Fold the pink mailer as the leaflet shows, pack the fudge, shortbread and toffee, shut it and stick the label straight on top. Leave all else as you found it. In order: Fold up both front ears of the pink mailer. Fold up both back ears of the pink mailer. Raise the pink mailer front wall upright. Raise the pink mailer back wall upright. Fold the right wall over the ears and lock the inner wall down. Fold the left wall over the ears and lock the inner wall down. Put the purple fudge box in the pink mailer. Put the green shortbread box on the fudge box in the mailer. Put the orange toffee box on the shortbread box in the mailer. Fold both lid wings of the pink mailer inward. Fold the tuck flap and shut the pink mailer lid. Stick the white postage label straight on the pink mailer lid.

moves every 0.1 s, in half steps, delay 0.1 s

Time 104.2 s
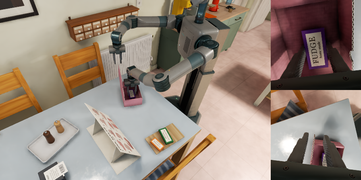C545 R468716557498599514598500518039e499654627 L498774516499600500598501519053e546678452

Le497500507
hold
hold
hold
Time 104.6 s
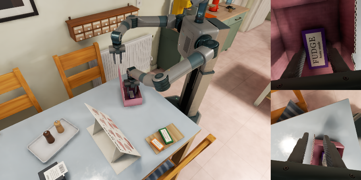C545 R468716557498599514598500518039e499653627 L498775516499600500598501519053e546678452

hold
hold
L504498498
hold
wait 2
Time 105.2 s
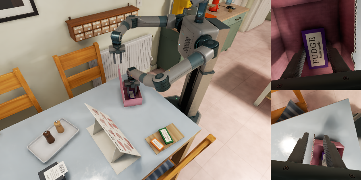C545 R468716557498599514598500518039e499653627 L498775515499600500598501519053e546678451

L502496501
hold
hold
L502498501500500500515
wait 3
